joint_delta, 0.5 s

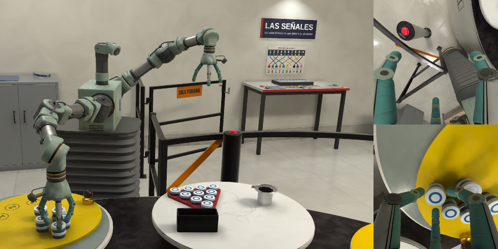R joints 63 116 -93 55 -90 88 -21, 19 -817 157, 0 0 -100, -36 93 0, 52, tips 0 -34 147, 30 17 147, -30 17 147. L joints 131 5 -117 39 -101 139 -112, 560 102 500, 0 0 -100, 0 -100 0, 142, tips 0 82 147, 71 -41 147, -71 -41 147. Torso joints 336. Base. Camera 394 -2067 837, 3 97 -26, 100 -2 4

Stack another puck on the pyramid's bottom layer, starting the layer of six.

R518493471499509479507501t500500500i499500500m500500500 B500500500
